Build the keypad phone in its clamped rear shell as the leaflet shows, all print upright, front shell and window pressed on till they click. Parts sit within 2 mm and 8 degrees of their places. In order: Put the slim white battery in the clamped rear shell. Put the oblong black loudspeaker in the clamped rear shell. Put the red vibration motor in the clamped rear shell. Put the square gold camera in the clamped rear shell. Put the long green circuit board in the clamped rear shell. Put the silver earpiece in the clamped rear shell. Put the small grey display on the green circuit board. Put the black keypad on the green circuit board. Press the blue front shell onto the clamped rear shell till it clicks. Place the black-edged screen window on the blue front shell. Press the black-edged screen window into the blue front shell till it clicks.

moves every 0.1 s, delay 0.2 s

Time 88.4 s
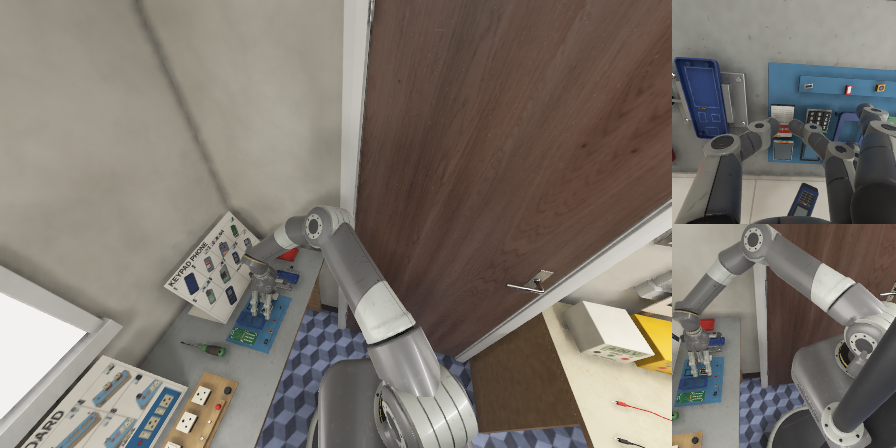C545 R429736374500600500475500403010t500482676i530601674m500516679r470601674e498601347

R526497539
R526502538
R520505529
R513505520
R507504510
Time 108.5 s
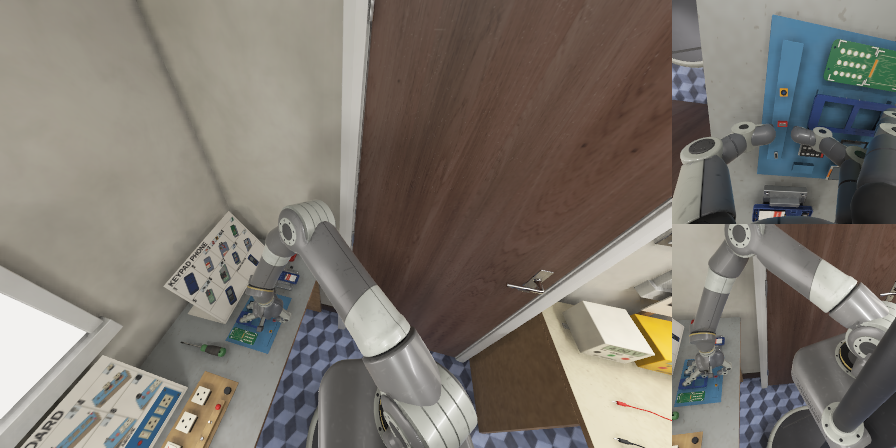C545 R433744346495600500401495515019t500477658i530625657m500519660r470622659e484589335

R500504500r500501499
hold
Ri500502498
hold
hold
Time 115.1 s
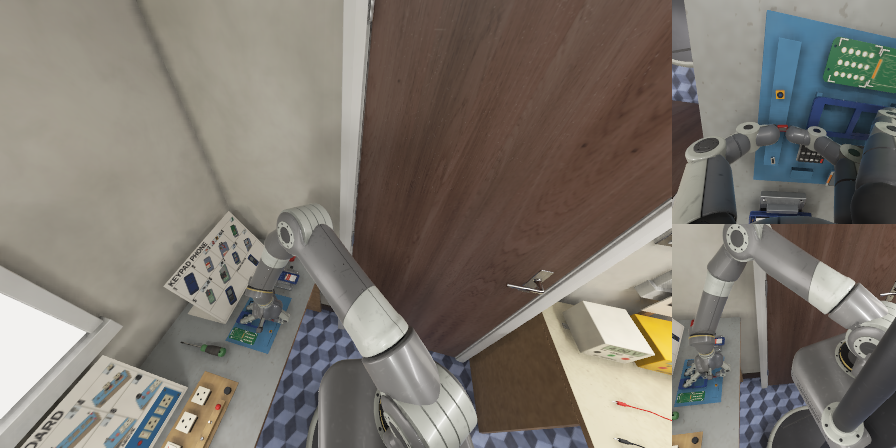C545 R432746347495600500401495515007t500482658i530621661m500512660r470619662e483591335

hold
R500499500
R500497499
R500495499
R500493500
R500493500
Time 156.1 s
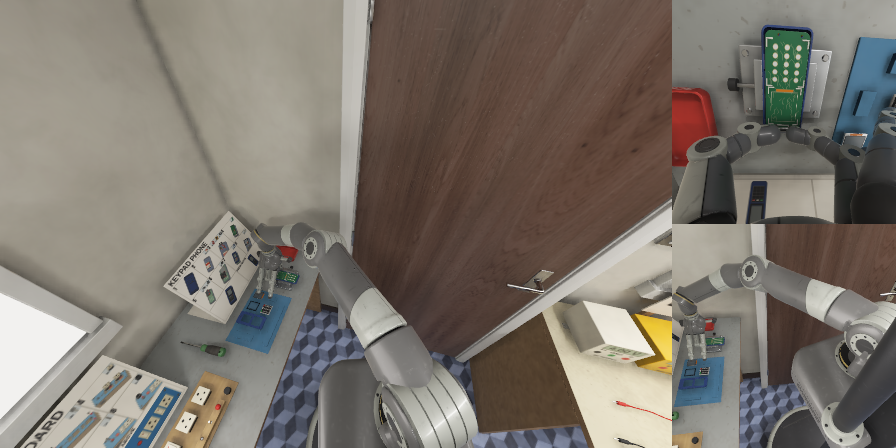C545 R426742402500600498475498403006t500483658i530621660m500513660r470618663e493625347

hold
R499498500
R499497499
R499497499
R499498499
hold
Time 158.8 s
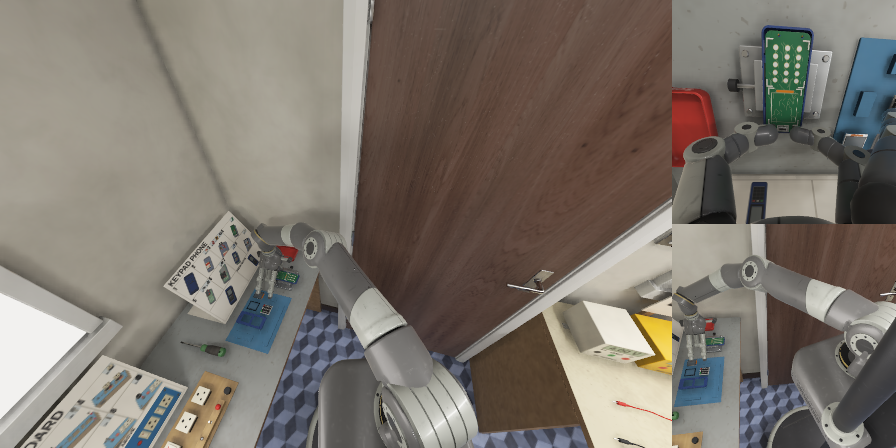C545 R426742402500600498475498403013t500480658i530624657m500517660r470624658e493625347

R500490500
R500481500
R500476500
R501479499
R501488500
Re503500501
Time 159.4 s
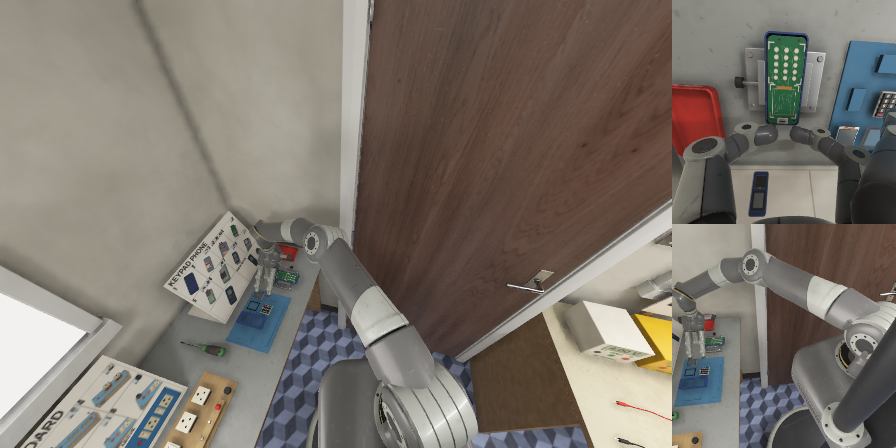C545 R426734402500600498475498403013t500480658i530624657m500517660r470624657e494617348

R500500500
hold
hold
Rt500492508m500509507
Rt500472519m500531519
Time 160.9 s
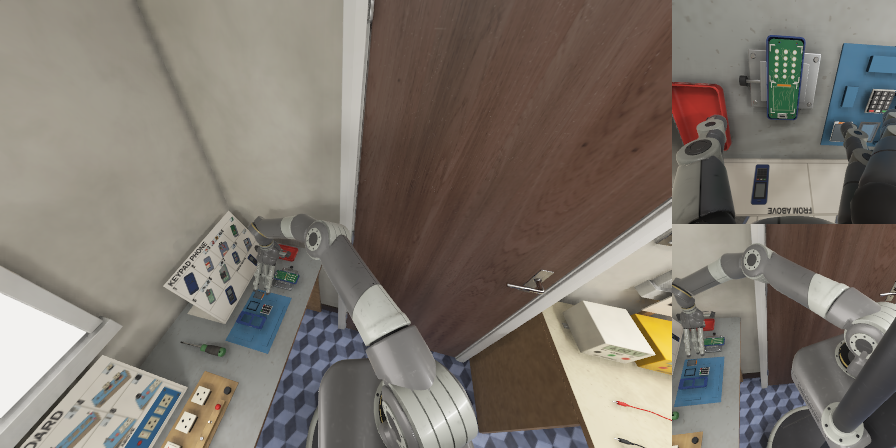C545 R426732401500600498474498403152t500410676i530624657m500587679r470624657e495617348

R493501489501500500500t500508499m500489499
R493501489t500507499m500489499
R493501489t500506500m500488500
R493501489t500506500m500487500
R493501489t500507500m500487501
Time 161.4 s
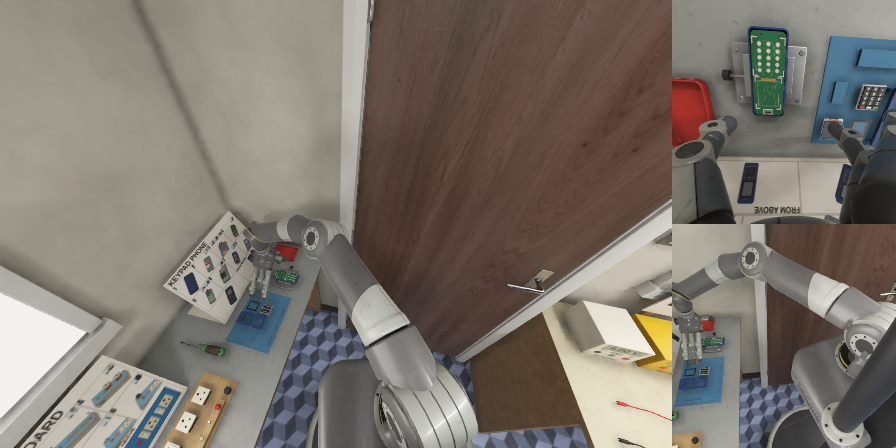C545 R422733395500600499475499403121t500425676i530624657m500569678r470624657e493614347

R493500489t500508499m500487500
R493501488t500509500m500488500
R493501488t500509500m500488500
R493501489501500500500t500509500m500488500
R493502489t500510500m500488500
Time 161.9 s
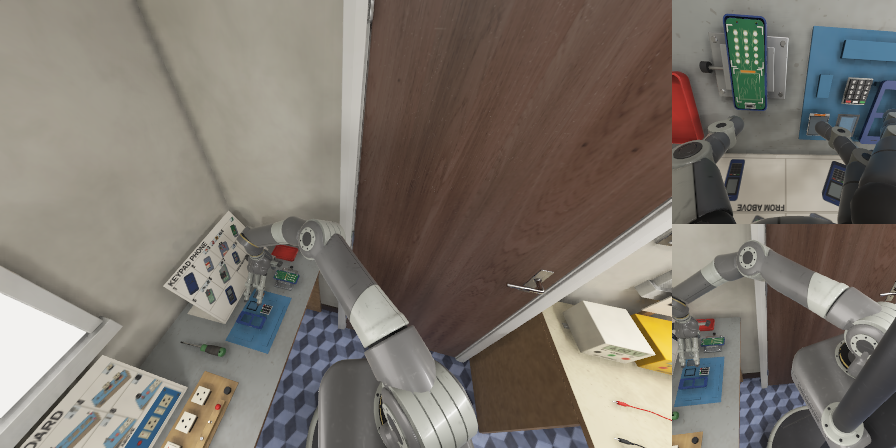C545 R418733388500600499475499403090t500436676i530624657m500549678r470624657e490613346

R493502489t500510500m500488500
R494502489t500510500m500488500
R494502489t500510500m500488500
R493503489t500512500m500488500
R493504490t500512500m500489500
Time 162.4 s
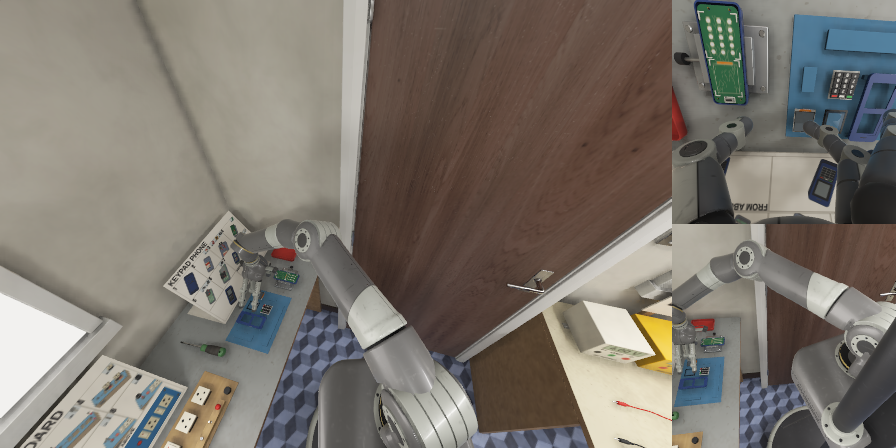C545 R414735382500600500474500403062t500448676i530624657m500533678r470624657e488612344

R494505490t500512500m500495500
R494506490t500512500m500496500
R494507491t500512500
R495507492t500513500
R497504495t500512500
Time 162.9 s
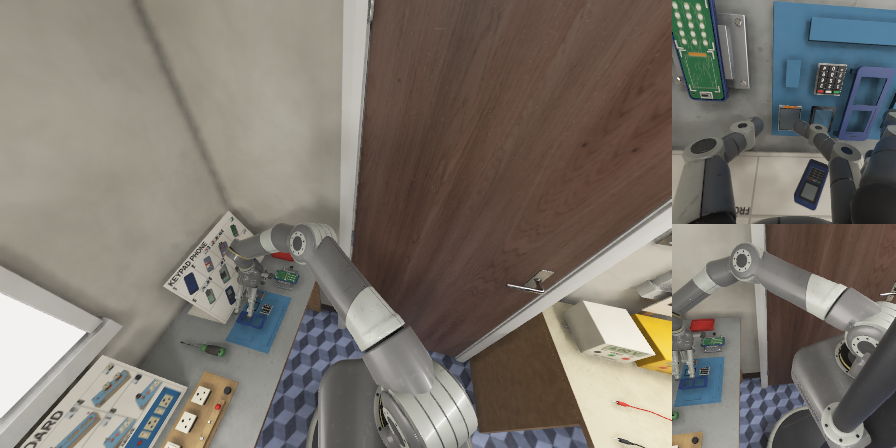C545 R410737377500600500475500403035t500463676i530624657m500522678r470624657e484613342

Rt500506498i500498502m500490497r500498501
Rt500503500i500501500m500499500r500501499
Rt500506498i500499501m500493497r500500501
Rt500512496i500495504m500486494r500496504
Rt500501500i500499500m500501500r500501500
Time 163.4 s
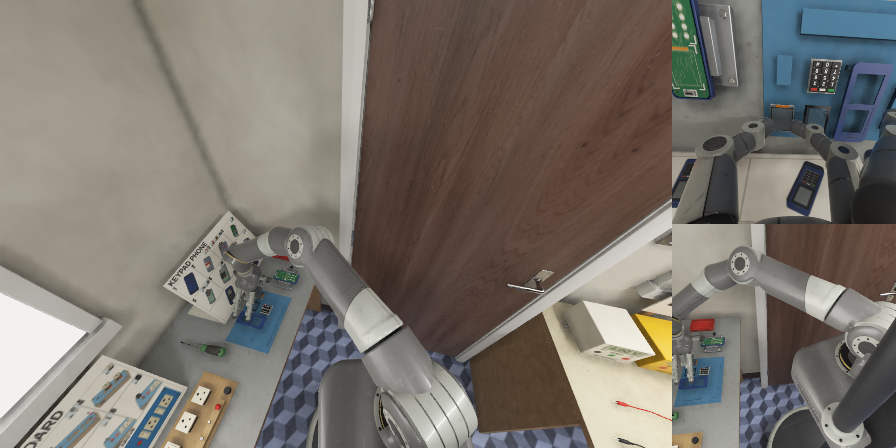C545 R409739375500600500475500403018t500475675i530625657m500517677r470624658e484614342

Rt500499501i500505496m500508503
Ri500503497
R501501500i500503497m500507502r500502498
R501503500i500505496
R500506500i500505496
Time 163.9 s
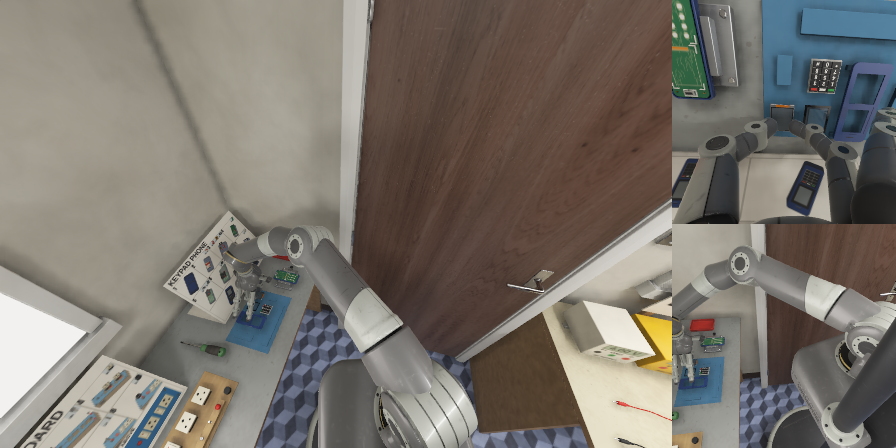C545 R409739375500600500475499403018t500478675i530620661m500519678r470624657e484614342

R500506500501500500500i500505496
R500505500i500505496
hold
hold
hold
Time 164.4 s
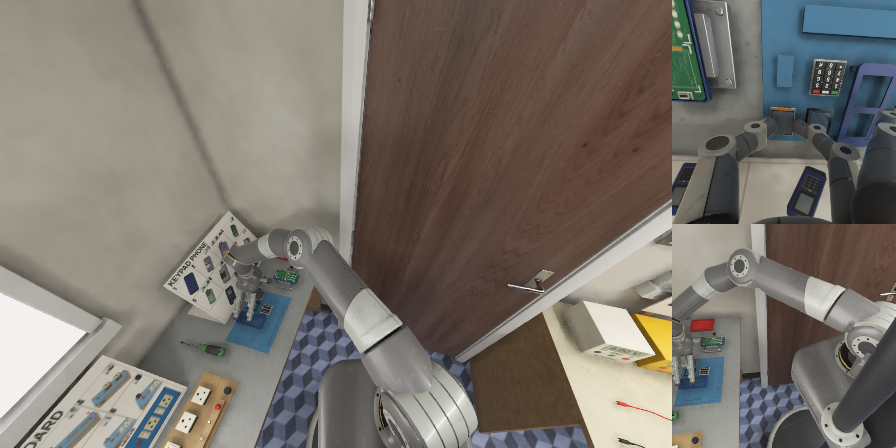C545 R409742375500600500475500403019t500478675i530623659m500521678r470624657e483616341

Rt500504500m500495500
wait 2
Rt500504500m500495500
Rt500501500m500498499
Rt500503499i500499500m500494498r500496503
Rt500504498i500495504m500493497r500493506
Ri500493506r500493506
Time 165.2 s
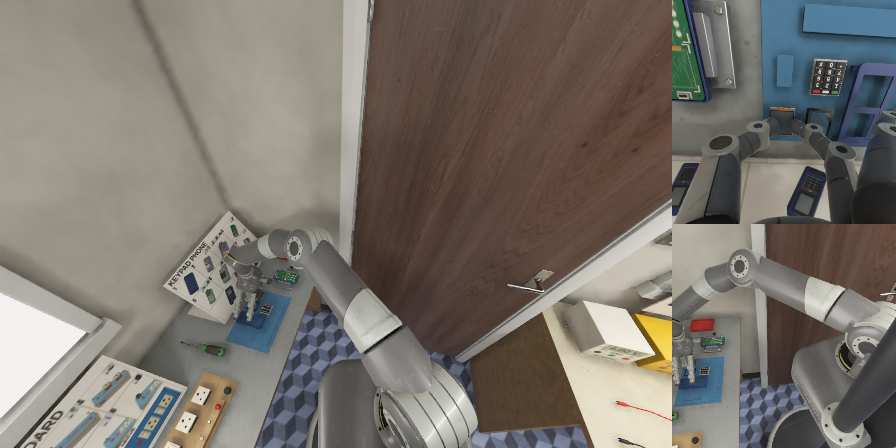C545 R409742375500600500475500403012t500481676i530623659m500517678r470624657e483616341

Ri500495504r500492506
Ri500497502r500492506
Ri500497502r500492506
Ri500497502r500492505
Ri500496503r500492505
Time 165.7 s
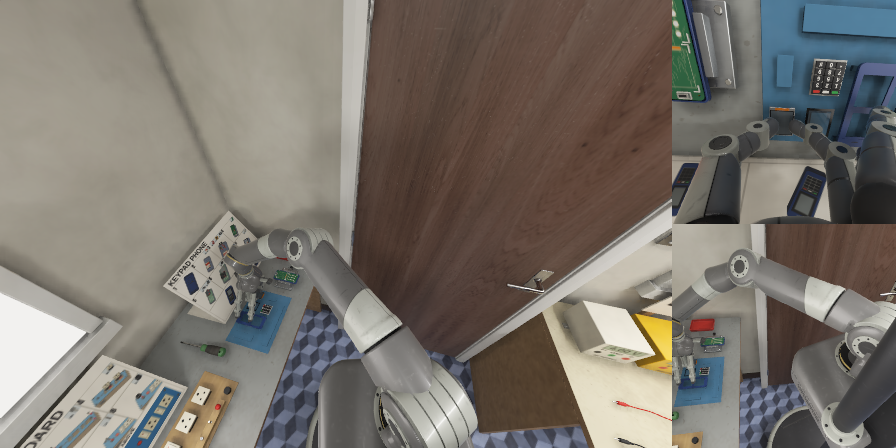C545 R409742375500600500475500403012t500481676i530613667m500517678r470613666e483616341

Ri500496503r500493504
R500498500i500497502r500493504
R500496500i500501499e503499502
R500494500
R501493501i500500499r500498501
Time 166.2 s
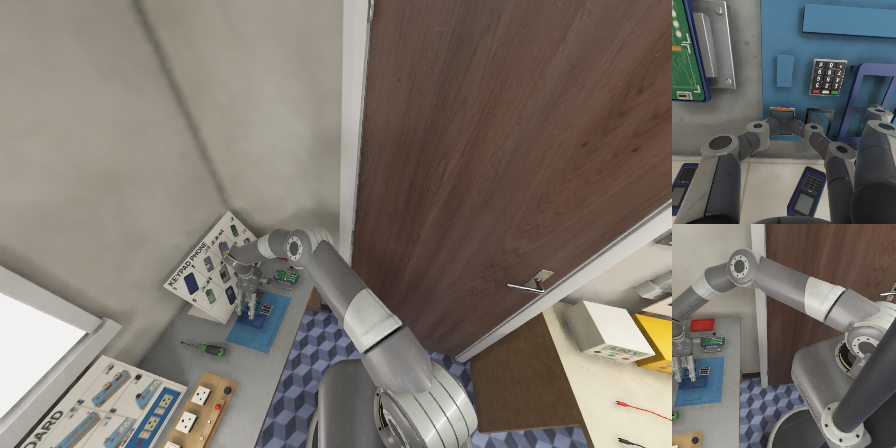C545 R409741375500600500475500403012t500481676i530608670m500517678r470603672e484615342

R500493501i500497502
R500494500i500495503
Ri500494503
Ri500497502
Ri500497501
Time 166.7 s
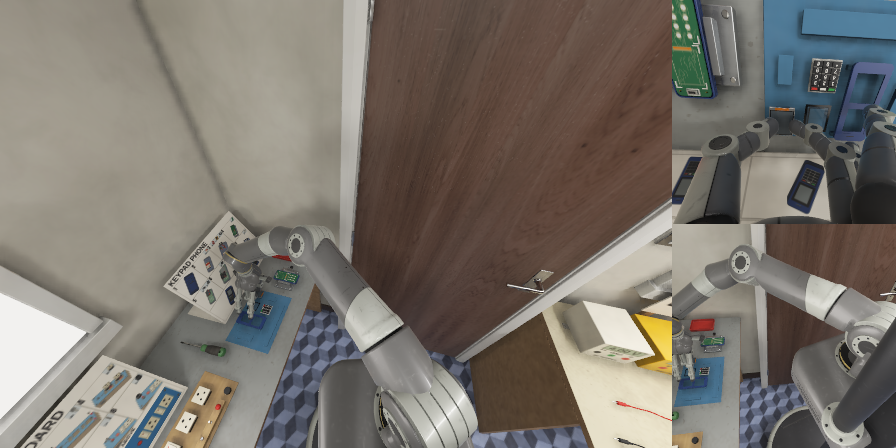C545 R409738375500600500474500403012t500481676i530606671m500517678r470600674e485613342

Ri500497502
R504497503i500498501
R510492509i500497501
R519489519
R528489529
R534493535
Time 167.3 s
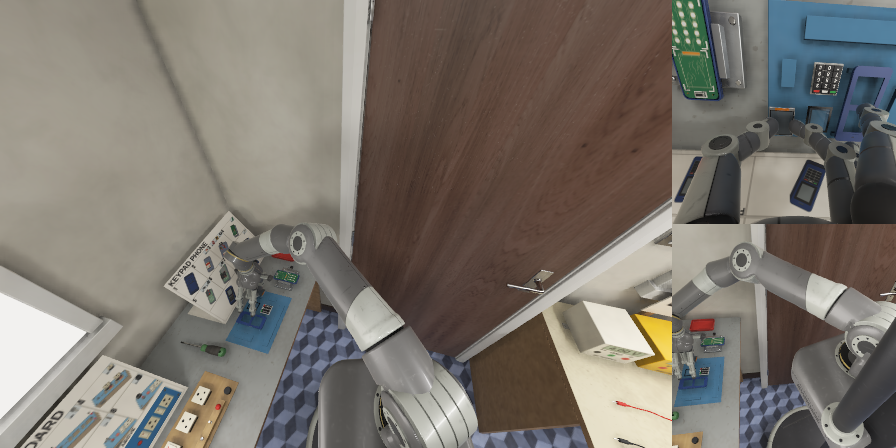C545 R412736378500600500475500403012t500481676i530600674m500517678r470600674e488611344

R536499537499501500500
R532503532
R524506523
R514505514
hold
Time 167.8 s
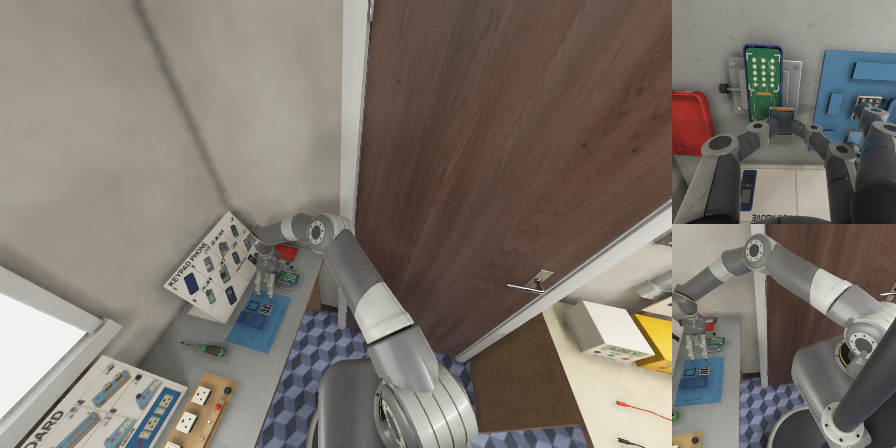C545 R431735397500600499474499404012t500481676i530599674m500517678r470600674e499612350

R501500502501500499500
hold
hold
hold
R501501500
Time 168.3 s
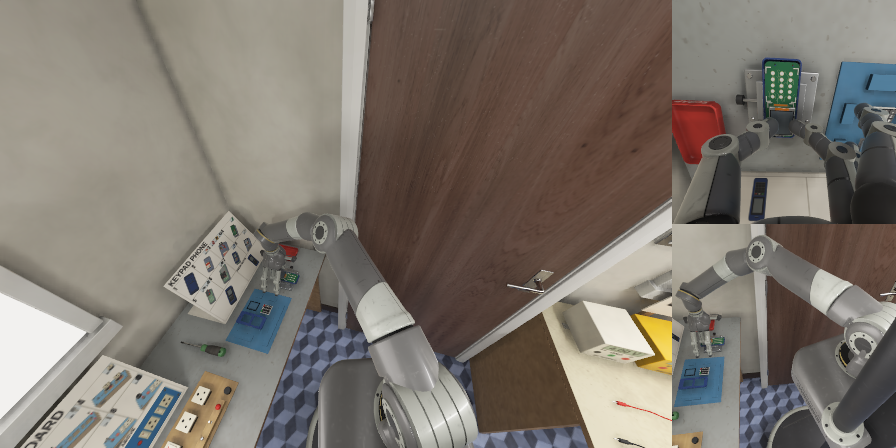C545 R433736399500600500474500404012t500481676i530599674m500517678r470600674e499613350

R501502500
R501503500
R501503501
R501503501
R501502500
hold
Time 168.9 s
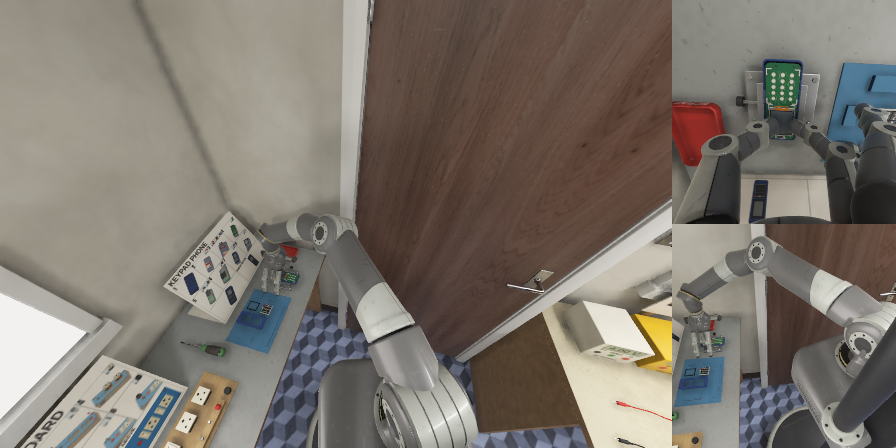C545 R433737399500600500474500403012t500481676i530599674m500517678r470600674e499614350

hold
Ri500501500
Rt500502499i500507496m500495498r500506497
Rt500499500i500518489m500500499r500516490
Rt500498500i500520487m500503500r500523484
Rt500498500i500519487m500504500r500516489
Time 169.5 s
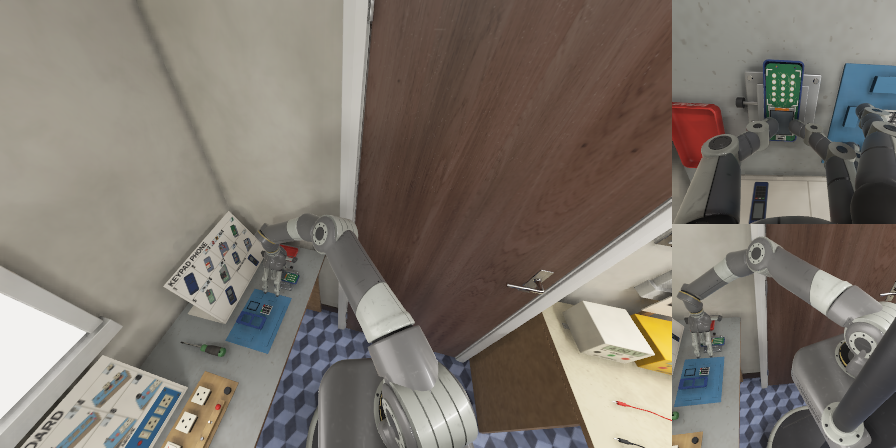C545 R433737399500600500474500403013t500480676i530606671m500516678r470606671e499614350

Rr500511491
Rr500505496
hold
Ri500502498r500504496
Rr500502498
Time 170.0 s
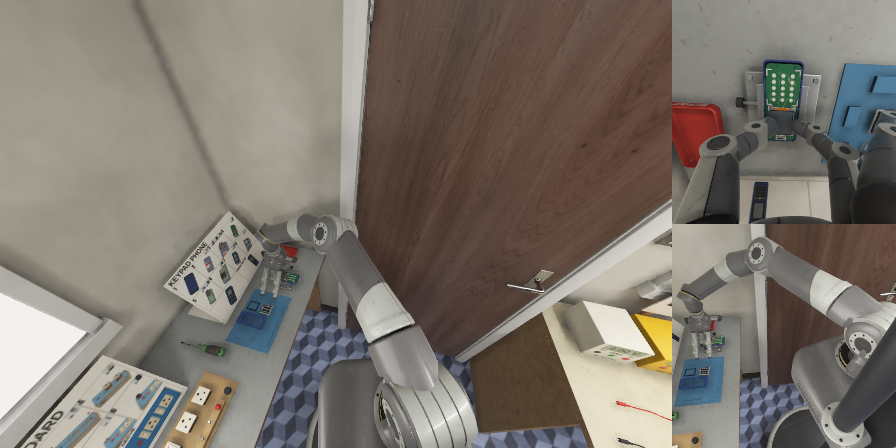C545 R433737399500600500474500403018t500478676i530623659m500520678r470623659e499614350

hold
Ri500503497r500502498
R501497500
R500493498
R498491491
R495491482
R491491468e502482498
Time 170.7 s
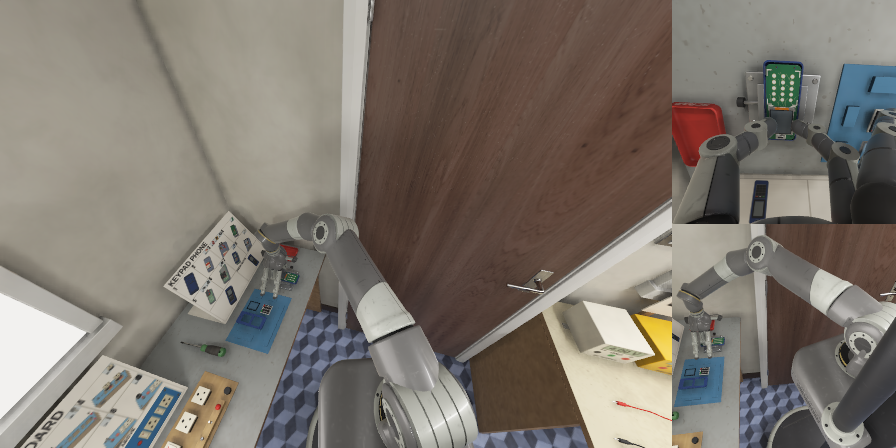C545 R433736398500600500474500404018t500478676i530622659m500520678r470623659e500611350

R487493456e498479495
R487496451
R486499450
R487505451
R488511455499499500500
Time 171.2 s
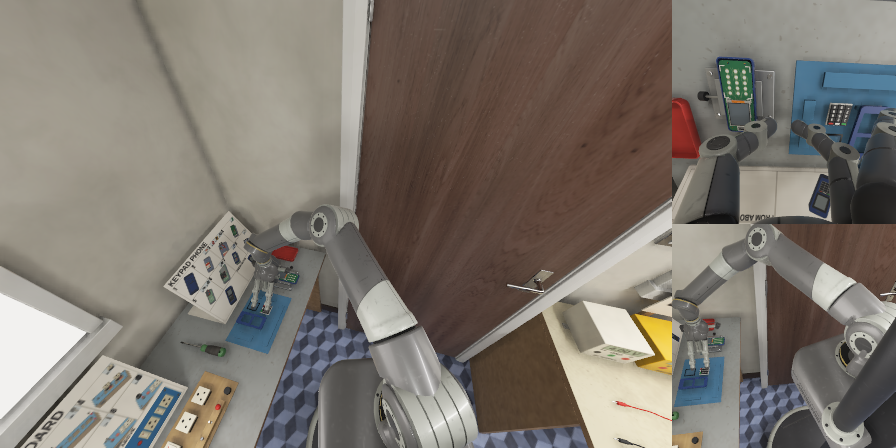C545 R426732374500600501474501404018t500478676i530622659m500520678r470623659e497600347

R491514467
R494514479
R498509490
hold
hold
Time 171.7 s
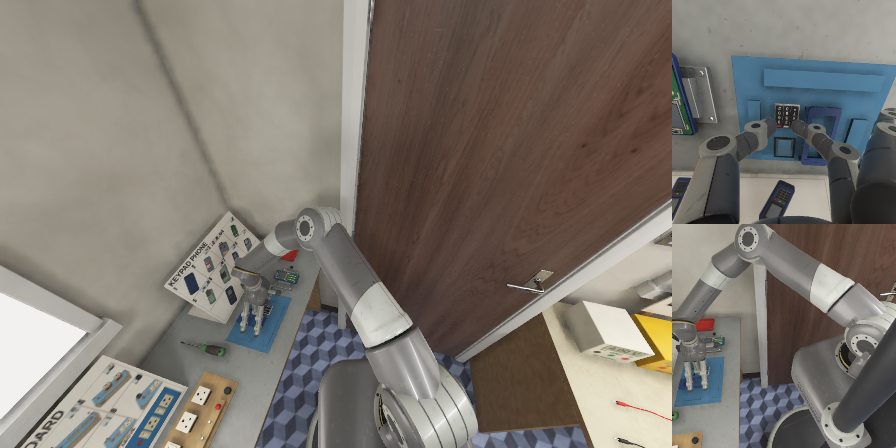C545 R422739358500600500475500403018t500478676i530622659m500520678r470623659e490600343

hold
hold
R500503500
R500506500
R500506500
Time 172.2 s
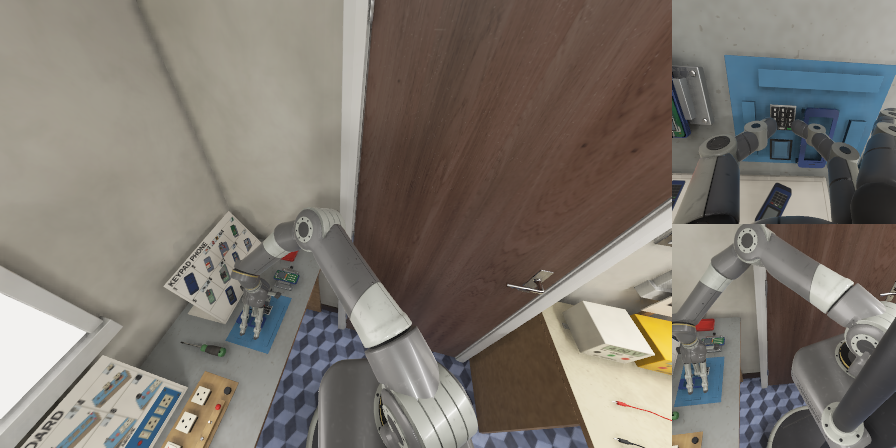C545 R422739358500600500475500403018t500478676i530622659m500520678r470623659e490601343

R500505500
hold
hold
hold
Rt500505500i500503498m500495500r500502498
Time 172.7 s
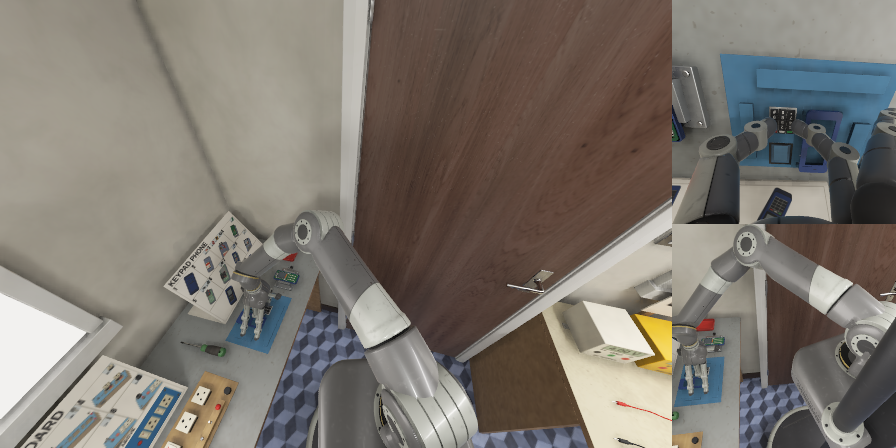C545 R422741358500600500475500403018t500478676i530622659m500520678r470623659e490602343

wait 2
Rt500505500m500495500
Rt500502499i500500501m500496499r500502498
Rt500504498i500494505m500492497r500499501
Ri500493506r500495504
Ri500490508r500493505
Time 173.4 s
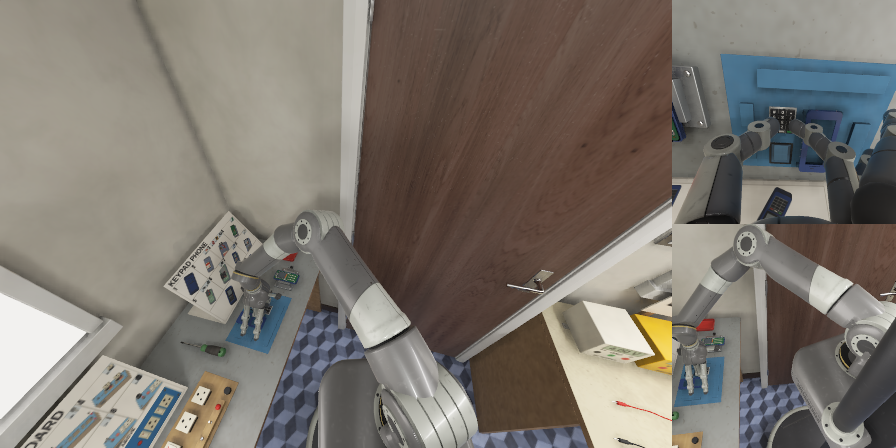C545 R422741358500600500475500403012t500482676i530624657m500517679r470621660e490602343

Rt500505498i500495504r500493505
Ri500498502r500492505
Rr500492505
Rr500492505
R500498500i500499500r500492505
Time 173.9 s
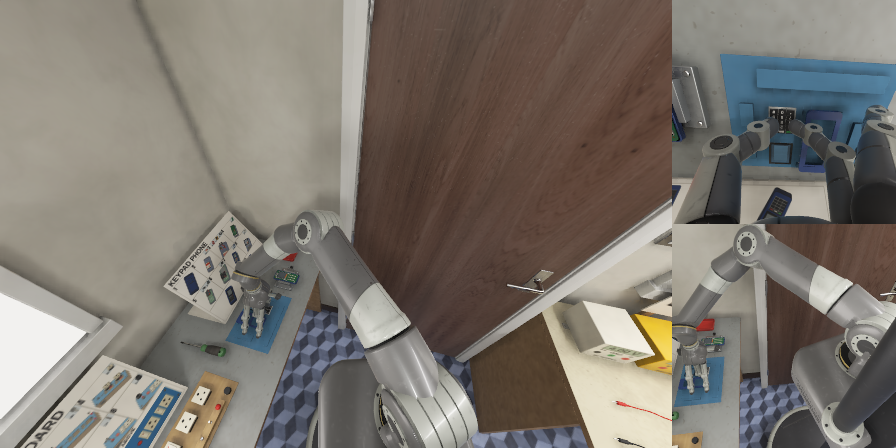C545 R422741358500600500475500403012t500481676i530612668m500516679r470612667e490602343

R500496500i500499501r500492504
R501494499i500497502
R501493499i500496503
R500493500i500498501
R500494501
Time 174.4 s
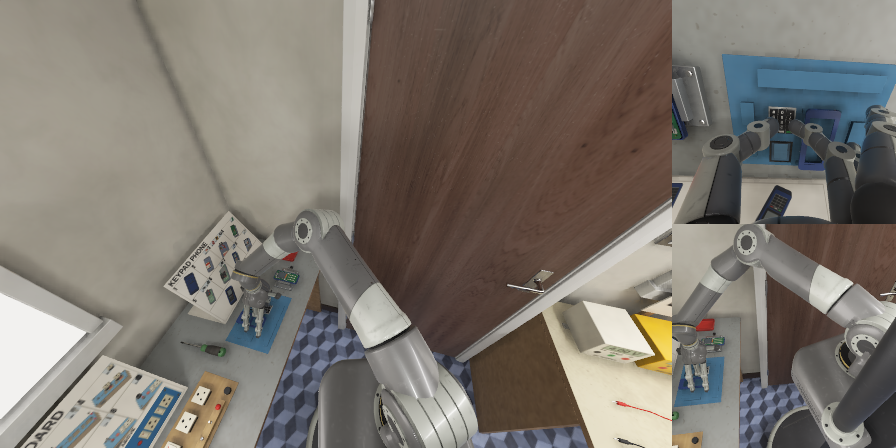C545 R422739358500600500475500403012t500481676i530609669m500516679r470600673e490600343

hold
Ri500498501
hold
Ri500496502
R502497504
R507492511i500497502
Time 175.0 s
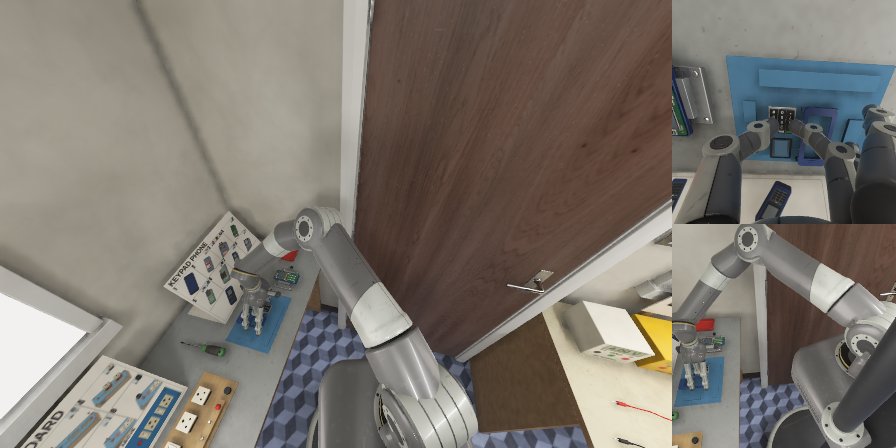C545 R422738358500600500475500403012t500481676i530606671m500516679r470600673e491599343

R514489522i500496502
R521489533
R525492542i500498501
R526497545i500499500
R526501544
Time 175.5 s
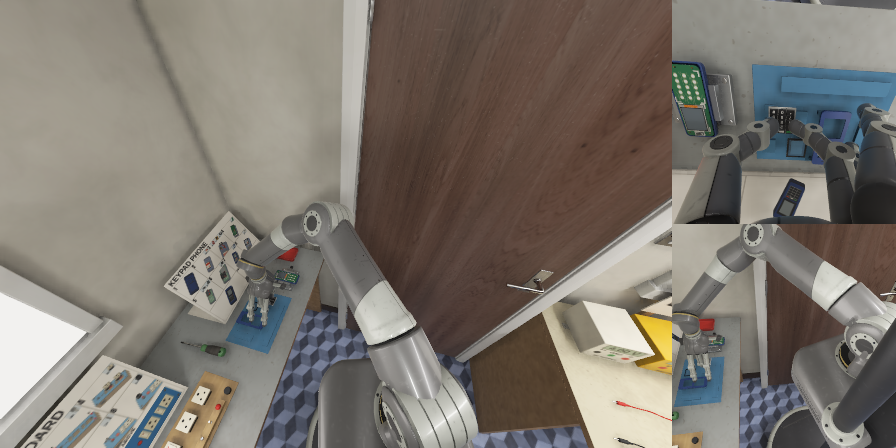C545 R429733370500600500475500403012t500481676i530601674m500516679r470600673e499597347

R526502543e520515512
R523504537
R517506528
R509505516
R503502506
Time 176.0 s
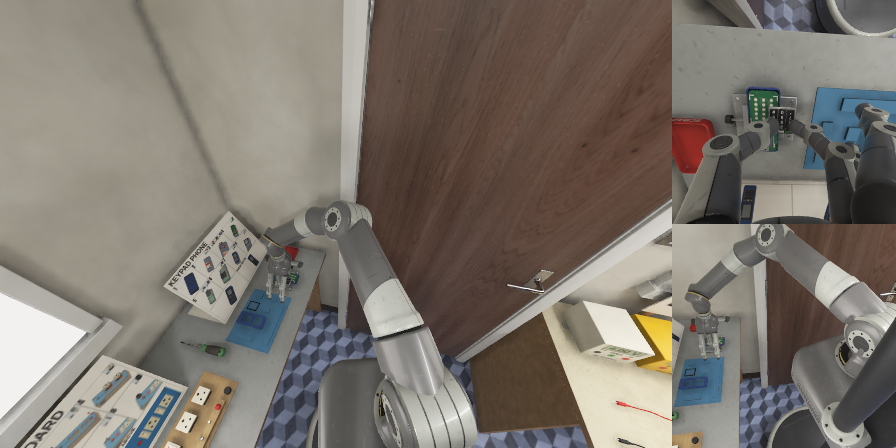C545 R443734392500600499475499403012t500481676i530600674m500516679r470600673e509604352

R501500501
hold
hold
hold
R501502500
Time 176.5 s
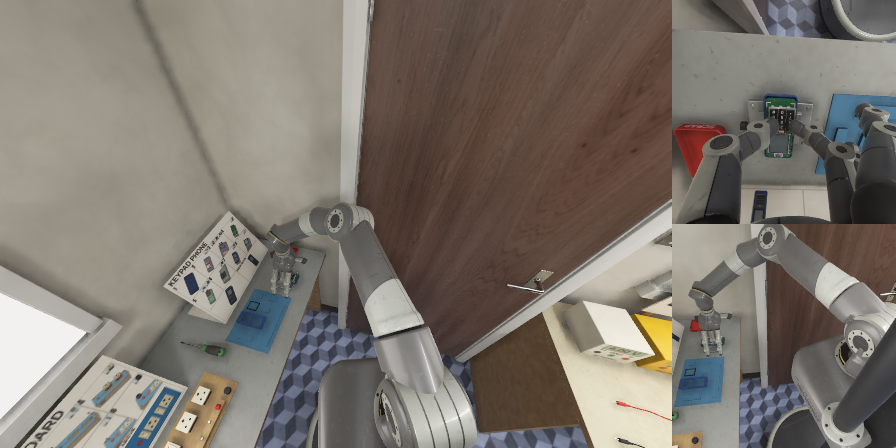C545 R444735395500600500475500403012t500481676i530600673m500516679r470600673e509605353

R501503501
R501503501
R501503501
R502503501
hold
R501501500
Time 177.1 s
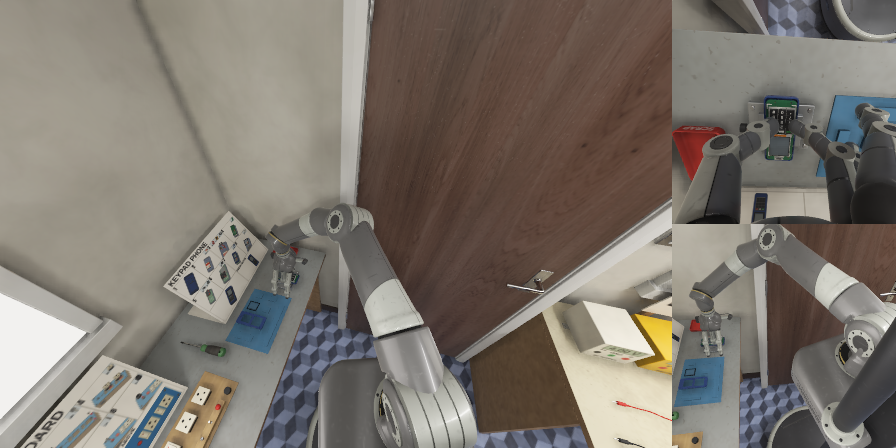C545 R445737396500600500475500403012t500481676i530600673m500516678r470600673e509606353

hold
hold
Rt500504498i500502499m500494497r500502499
Rt500502499i500512493m500497498r500511494
Rt500499500i500516490m500501500r500520488
Rt500498500i500516489m500502500r500517489
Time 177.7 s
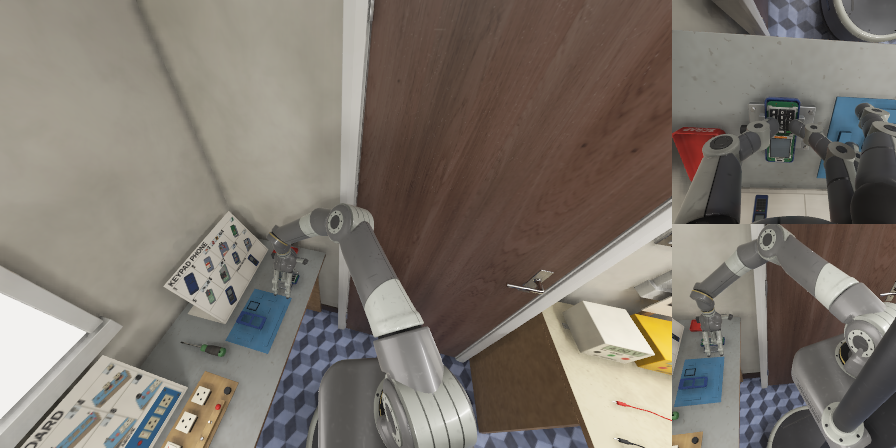C545 R445737396500600500475500403012t500481676i530603672m500517678r470602672e509606353

Rt500497500i500514490m500503500r500515489
Rt500497500i500510492m500502500r500508493
Rt500497500i500507495
hold
Rr500503497
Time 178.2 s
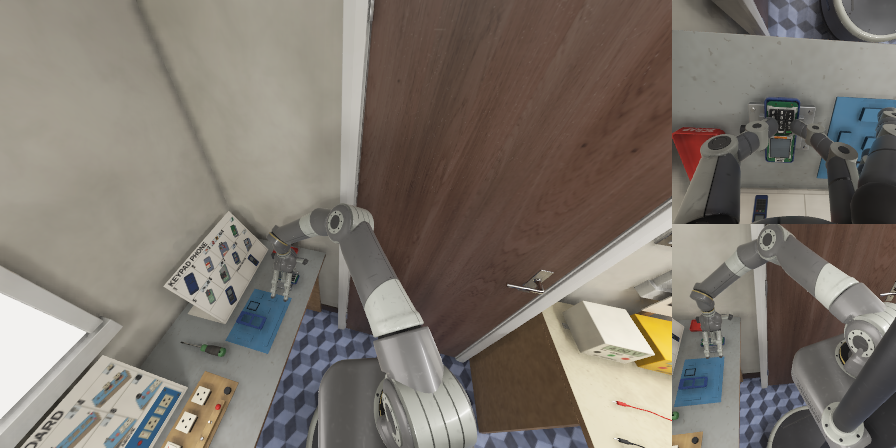C545 R445737396500600500475500403017t500479676i530623659m500519678r470623658e509606353

hold
hold
R500497500t500491500m500508500
R499493499t500488500m500509500
R495491493t500491500
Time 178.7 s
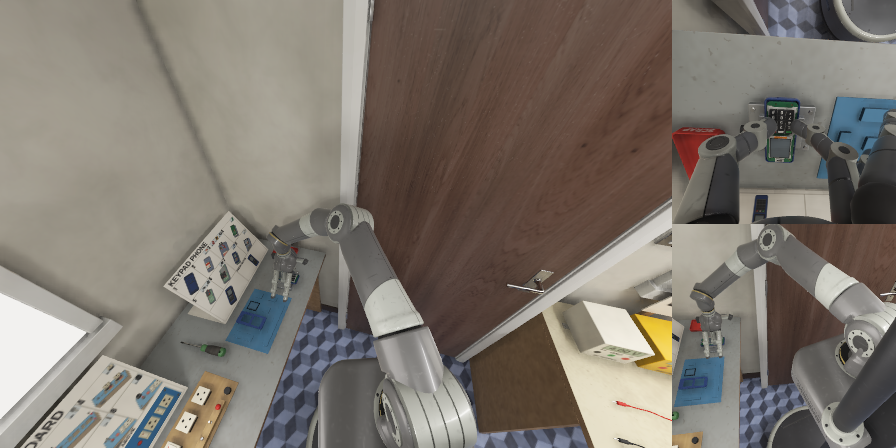C545 R445737396500600500475500403020t500477676i530625657m500520678r470622659e510606353

R489491485t500497500
R481492474m500502500
R475493466
R472496461
R471499460
